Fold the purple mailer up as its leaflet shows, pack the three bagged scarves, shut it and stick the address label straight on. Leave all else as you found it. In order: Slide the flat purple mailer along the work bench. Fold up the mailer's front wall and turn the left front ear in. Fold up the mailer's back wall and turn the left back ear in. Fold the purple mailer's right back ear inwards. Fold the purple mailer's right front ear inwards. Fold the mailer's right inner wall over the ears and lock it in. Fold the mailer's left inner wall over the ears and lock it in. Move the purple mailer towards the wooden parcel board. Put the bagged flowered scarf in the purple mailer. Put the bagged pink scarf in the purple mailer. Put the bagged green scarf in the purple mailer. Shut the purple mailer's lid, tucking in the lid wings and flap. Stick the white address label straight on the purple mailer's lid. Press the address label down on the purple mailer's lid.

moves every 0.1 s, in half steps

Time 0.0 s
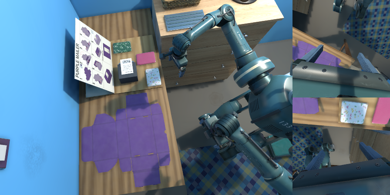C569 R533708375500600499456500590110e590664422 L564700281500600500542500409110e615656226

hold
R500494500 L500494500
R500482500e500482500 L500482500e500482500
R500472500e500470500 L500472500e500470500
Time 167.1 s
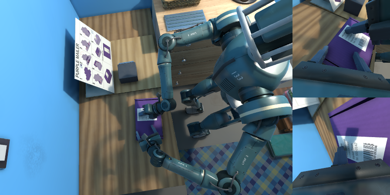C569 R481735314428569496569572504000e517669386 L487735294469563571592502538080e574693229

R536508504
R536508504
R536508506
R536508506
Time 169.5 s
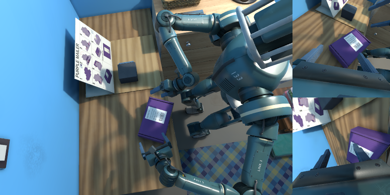C569 R504708335429570496570571505078e515653406 L497710277471564571592500538110e586680219

R500502500500502500537
R500502500
hold
hold
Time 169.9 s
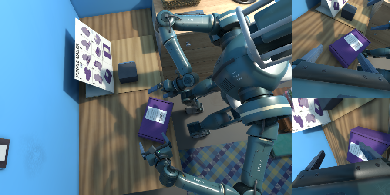C569 R504708335429570496570571504110e515653405 L497710277471564571592500538110e586680219

hold
R499510490499504488460
R497520478498508476460
R498528472496512470460
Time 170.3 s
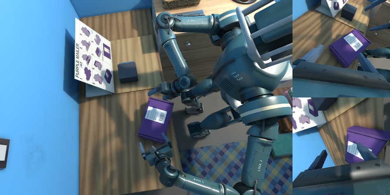C569 R504711332437578498578563500090e515655404 L497710277471564571592500538110e586680219

R500530470496514468460
R498530468496514466460
R498528468496514466460
R500528468494514466460
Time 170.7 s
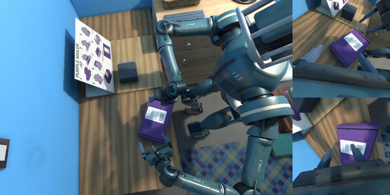C569 R504717326456590501589544491059e515661399 L497710277471564571592500538110e586680219

R500528468494514466460
R498528468496514466460
R498528466496514468460
R500528466494514468500
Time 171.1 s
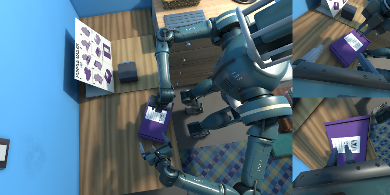C569 R504723318484599502596516479018e516667393 L497710277471564571592500538110e586680219

R502530468494512468500
R500542476498510476500
R499552484499506484500
R501548492
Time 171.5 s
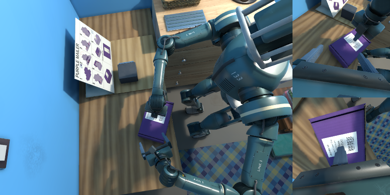C569 R504733314501600500596499472000e518674387 L497710277471564571592500538110e586680219

R500538498
R500528500
R500522500500500500540
R500516500500500500540
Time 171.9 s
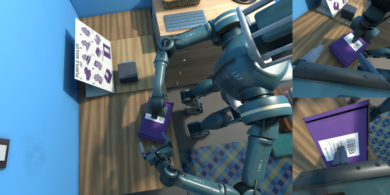C569 R504736313501600500596499473004e518677387 L498709277471564571592500538110e586680219

R498516500500500500540
R496516504500502500540
R494516506500502500540
R494516506500500500540
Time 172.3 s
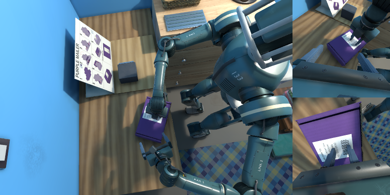C569 R504736313500600499596500472040e518677387 L498710277471564571592500538110e586680219

R496516506502500498540
R496516506502500498540
R496516506500500498540
R494514506500500498540
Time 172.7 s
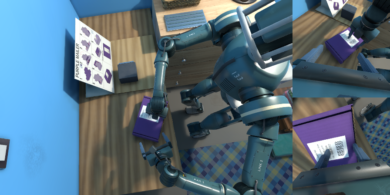C569 R504737313499600500596501473075e518677387 L498710277471564571592500538110e586680219

R496514506500502498538
hold
hold
R498516504
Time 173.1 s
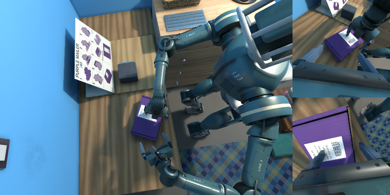C569 R504737313499600500596501472109e518677387 L498709277471564571592500538110e586680219

hold
R496514504500500496500
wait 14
R496504504
R496494504
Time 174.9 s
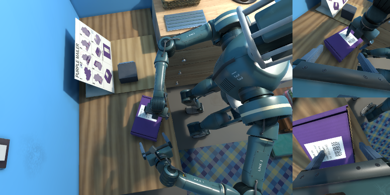C569 R504737313499600500596501472110e518677387 L497710277471564571592500538110e586680219

R496484504
R496478502498500498460
R482484505500498498460
R467494508500498498460
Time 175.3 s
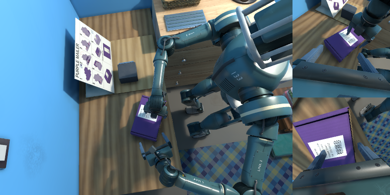C569 R502733314500600500596500473096e518675387 L497710277471564571592500538110e586680219

R474498506500500500460
R490500503500500500460
R500500500500500500460
R502502500500500500460
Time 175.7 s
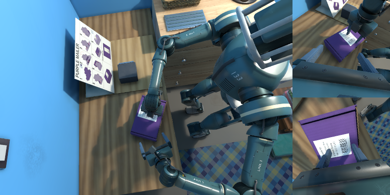C569 R499733315501600500596499473064e518675387 L497710277471564571592500538110e586680219

R500510500500500500460
R500518500500500500460
R500522498500500500460
R500522498500500500467
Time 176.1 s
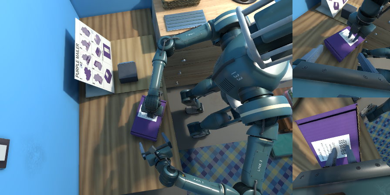C569 R499736315501600500596499473024e518676387 L497710277471564571592500538110e586680219

R500514500
R504508500
R508500499
R514490497
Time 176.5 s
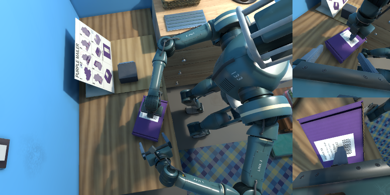C569 R499736315500600500596500473000e518676387 L497710277471564571592500538110e586680219

R524488494
R527494492
R522510494
R512520497
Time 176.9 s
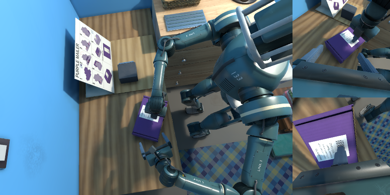C569 R503735313501600500596499473000e518676387 L497710277471564571592500538110e586680219

R504516498
hold
hold
R502484500
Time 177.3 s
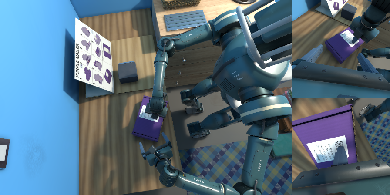C569 R504737313500600500596500473000e518677387 L497710277471564571592500538110e586680219

R502458504500500500540
R496438526500500500540
R494434552500500500540
R493434572500500500540
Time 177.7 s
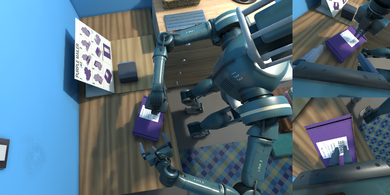C569 R504726319500600500596500473018e516671393 L497710277471564571592500538110e586680219

R494436584500500500540
R494434588500500498540
R494436588500500498540
R495444580500500500540
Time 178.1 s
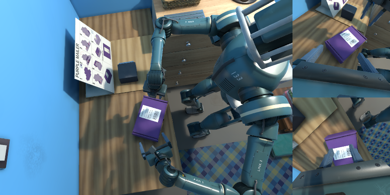C569 R503712337500600499596500473054e515665411 L497710277471564571592500538110e586680219

R496454566502500500540
R498472536502500498540
R499490512500500498538
hold
